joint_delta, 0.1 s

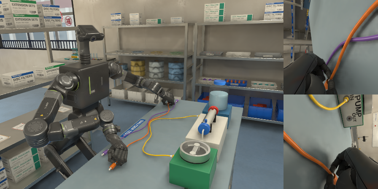R joints 42 60 -56 122 13 -93 39, 447 -366 3, 1 -59 -80, 100 0 1, 0, tips 18 36 107, 19 53 108, 7 43 73, -10 40 65, -21 39 59. L joints 28 60 -35 120 15 -105 40, 396 436 4, -25 55 -80, -94 -34 6, 0, tips 18 -37 107, 19 -53 108, 6 -43 73, -10 -40 65, -21 -39 59. Torso joints 269. Base. Camera 940 -1023 590, -45 84 -31, 89 46 -3

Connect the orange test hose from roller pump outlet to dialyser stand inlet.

R531512520520540491466500t501510495i502492495m500500497r500500497l501500497 L534501514521525468470500t501491495i502509495m500500497r500500497l500500497 B500500500
